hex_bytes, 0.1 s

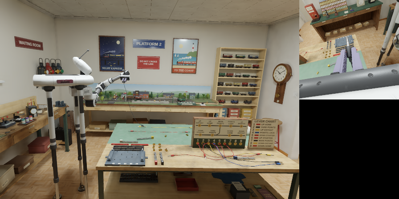R -298 196 2011, -3 39 -92, -100 0 3, 14. Base. Camera 766, 1 20 98, 100 -3 0

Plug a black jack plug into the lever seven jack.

95A8347878C288E7C7FFF800800800
